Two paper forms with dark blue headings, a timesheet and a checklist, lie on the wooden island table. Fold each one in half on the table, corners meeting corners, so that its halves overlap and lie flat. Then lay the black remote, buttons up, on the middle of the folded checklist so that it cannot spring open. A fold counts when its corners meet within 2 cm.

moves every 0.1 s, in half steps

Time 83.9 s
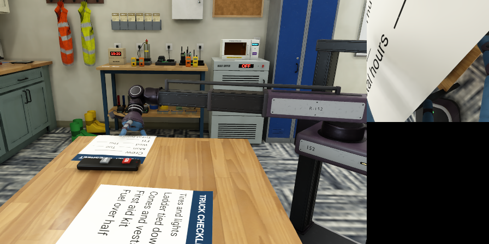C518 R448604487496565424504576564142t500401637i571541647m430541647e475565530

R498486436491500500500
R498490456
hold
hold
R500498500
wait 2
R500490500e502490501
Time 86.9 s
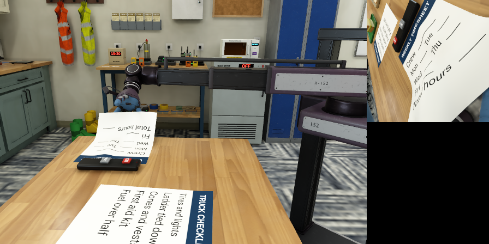C518 R447575474495555417503584555142t500401637i571541647m430541647e475541521

R500450482472500501500
R501464489479500500500
R500480496
hold
hold
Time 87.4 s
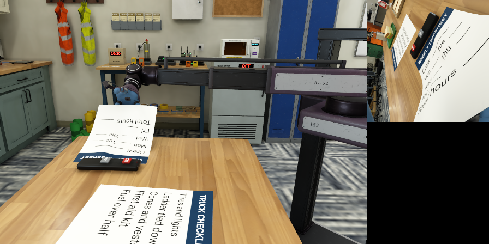C518 R447568471495543410503590543142t500401637i571541647m430541647e475541522

hold
R500498500
R500490500e499490502
R500472500e500474500
R500454500e499456502
R500442500e499446502
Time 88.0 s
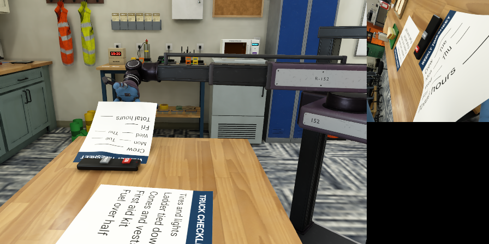C518 R447563471495543410503590543142t500401637i571541647m430541647e475537522

R500440500e499444502
R500448500e498446499
R500462500e498462499
hold
hold
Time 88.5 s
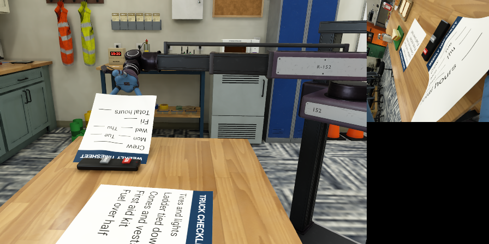C518 R447554471495543410503590543142t500401637i571541647m430541647e475527522

hold
hold
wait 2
R499524493513500500500
R499548488527498501500
R500566482537498499500
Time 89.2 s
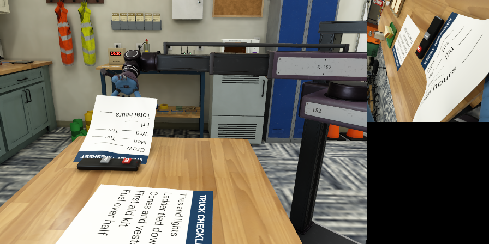C518 R447559470495552415503586552142t500401637i571541647m430541647e475527520

R499564484537500499500
R499544488528500499500
R500524496
hold
hold
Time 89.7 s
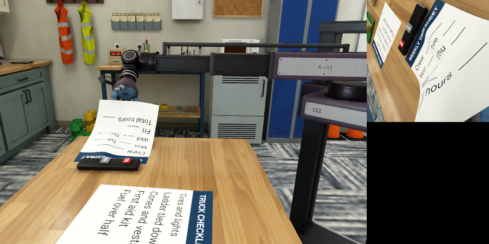C518 R447567469496564423503577564142t500401637i571541647m430541647e475527513

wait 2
R500494500
R500482500e500484500
R500464500e500466500
R500448500e499452502
R500438500e501446503
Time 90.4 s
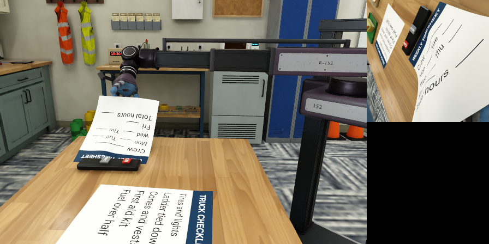C518 R447562469496564423503577564142t500401637i571541647m430541647e475522513

R500442500e500444500
R500454500e501452498
R498472499e499470497
hold
hold
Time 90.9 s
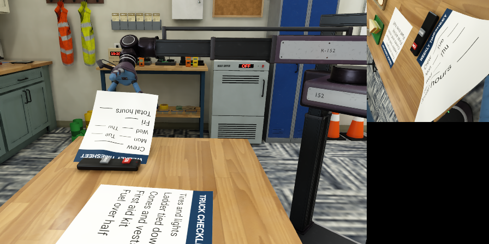C518 R447553469496564423503577564142t500401637i571541647m430541647e474513513

hold
hold
R501520485513500500500
R502540471528500499500
R502554458537500499500
R499550459537502499500
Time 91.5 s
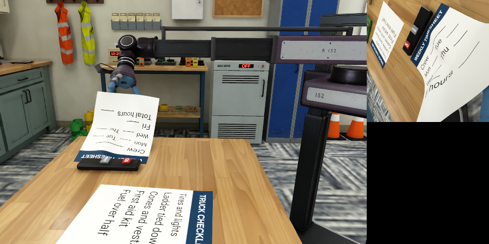C518 R447558465496573432504568573142t500401637i571541647m430541647e474513505

R499534472525502500500
R500518487513500500500
R501506498
hold
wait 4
R500492500e500492500
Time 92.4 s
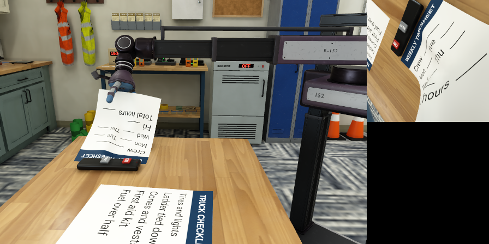C518 R447563462497581441504559581142t500401637i571541647m430541647e474513497

R500480500e500480500
R500472500e500472500
R500478500e500478500
hold
hold
